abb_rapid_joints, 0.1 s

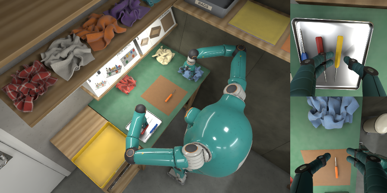R joints 64 89 -56 116 -87 83 42, 392 -356 143, 1 1 -100, -100 -1 -1, 39, tips 0 -29 145, 12 28 147, -12 28 147. L joints 67 49 -63 102 -108 88 65, 441 154 30, 0 0 -100, 100 0 0, 24, tips 0 21 145, 12 -20 146, -12 -20 147. Torso joints 478. Base. Camera 65 607 1422, 31 -41 -86, -78 -62 1
T_ROB_R: MoveAbsJ [63.7,89.2,-55.7,115.9,-86.7,82.7,42.3], vmax, fine, tool0;
T_ROB_R: g_MoveTo 39.4;
T_ROB_R: Set_thumb [0.0,-28.8,145.4];
T_ROB_R: Set_index [11.5,27.7,146.8];
T_ROB_R: Set_middle [-11.5,27.7,146.8];
T_ROB_L: MoveAbsJ [66.6,49.1,-62.9,102.5,-108.0,87.5,64.6], vmax, fine, tool0;
T_ROB_L: g_MoveTo 24.2;
T_ROB_L: Set_thumb [0.0,21.3,145.5];
T_ROB_L: Set_index [11.5,-19.8,146.5];
T_ROB_L: Set_middle [-11.5,-20.3,146.8];
Set_torso [477.8];
Set_base [0.0,0.0,0.0];

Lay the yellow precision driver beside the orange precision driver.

T_ROB_R: g_MoveTo 39.8;
T_ROB_R: Set_thumb [0.0,-29.1,145.5];
T_ROB_R: Set_index [11.5,28.0,146.8];
T_ROB_R: Set_middle [-11.5,28.0,146.8];
T_ROB_L: MoveAbsJ [66.4,49.0,-63.0,102.3,-108.2,87.3,64.6], vmax, fine, tool0;
T_ROB_L: g_MoveTo 24.3;
T_ROB_L: Set_thumb [0.0,20.8,146.2];
T_ROB_L: Set_index [11.5,-19.9,146.1];
T_ROB_L: Set_middle [-11.5,-20.7,146.3];
Set_base [-0.2,0.0,0.0];
